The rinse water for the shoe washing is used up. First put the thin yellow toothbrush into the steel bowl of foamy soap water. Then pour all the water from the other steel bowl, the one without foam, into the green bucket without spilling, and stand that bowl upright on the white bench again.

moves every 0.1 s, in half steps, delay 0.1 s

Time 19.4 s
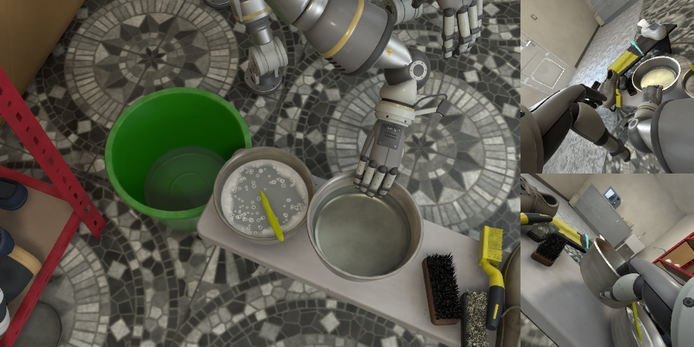C565 R546737352482591464472460413000t513538605i518548606m502548605r489550602l478557591e496665412 L561680388500600500460500592081t513510603i518411604m503411605r489410602l476412586e581668477

R476460513496534502500
R473468513496536502500e509502505
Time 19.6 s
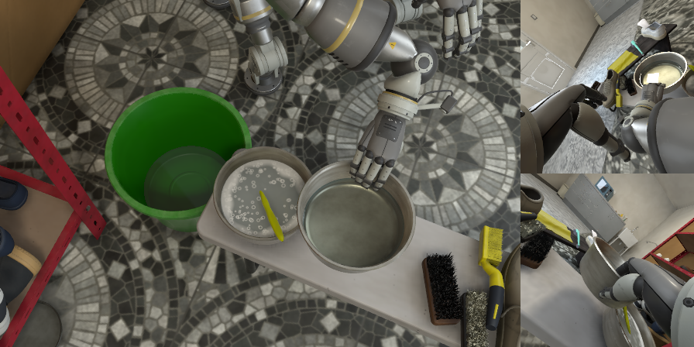C565 R544733354478591466462460417000t513538605i518548606m502548605r489550602l478557591e496666413 L561680388500600500460500592081t513510603i518411604m503411605r489410602l476412586e581668477

R471474513496536502500
R468478511497536503500
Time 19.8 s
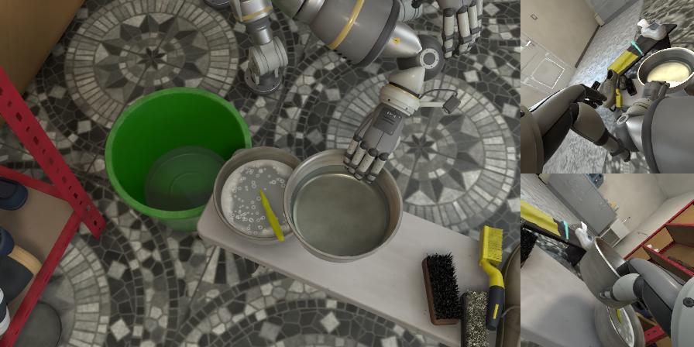C565 R539729355473591470448460425000t513539605i518548606m502548605r489550602l478557591e496666414 L561680388500600500460500592081t513510603i518411604m503411605r489410602l476412586e581668477

R465486511497536503500
R465490508497538503500
